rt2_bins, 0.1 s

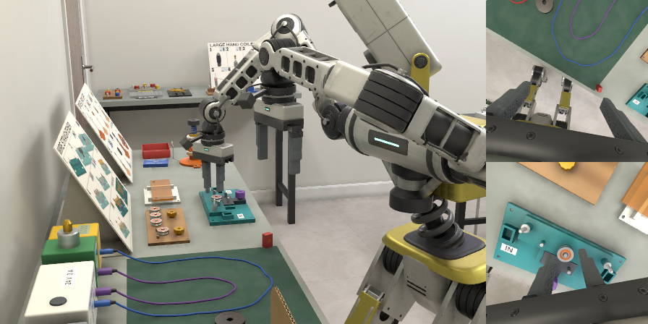R 267 -507 889, 0 -1 -100, 36 -93 1, 36. L 335 -66 1077, 0 0 -100, 0 -100 0, 110. Base. Camera 956 931 1413, -46 -84 -28, -88 48 -1

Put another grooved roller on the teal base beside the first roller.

0 143 124 131 128 128 129 163 128 128 128 128 128 128 0 128 128 128
